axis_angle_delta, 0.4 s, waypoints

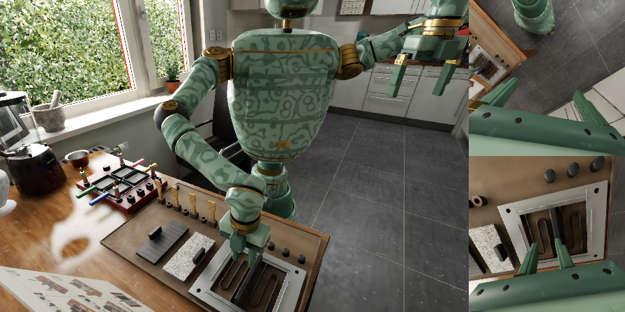R 547 -208 83, -1 -1 -100, 57 82 -1, 32. L 405 233 454, 0 0 -100, 0 100 0, 110. Base. Camera 925 -272 595, -87 9 -49, 11 99 0

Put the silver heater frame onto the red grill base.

right position: 1.9 1.4 -0.4; rotation: 0.11 -0.28 -0.95 1.6
left position: 0.0 0.0 0.0
base: 0.0 0.0 0.0
